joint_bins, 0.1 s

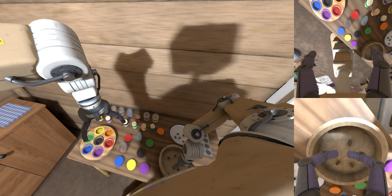R joints 39 56 -102 125 -52 -53 59, 122 -301 58, 0 1 -100, 10 99 1, 18, tips 0 -18 130, 0 16 130. L joints 119 -14 -103 77 -77 32 -88, 347 -16 391, 0 0 -100, 0 -100 0, 126, tips 0 75 146, 0 -74 147. Torso joints 666. Base. Head -32 42. Camera 86 -47 743, 63 -39 -67, -53 -85 0

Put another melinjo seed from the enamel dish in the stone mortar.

134 142 131 124 133 143 95 36 128 129 128 128 128 128 128 128 128 128 128 128 128 255 128 128 128 128 128 128 128 128 128 128 128 128
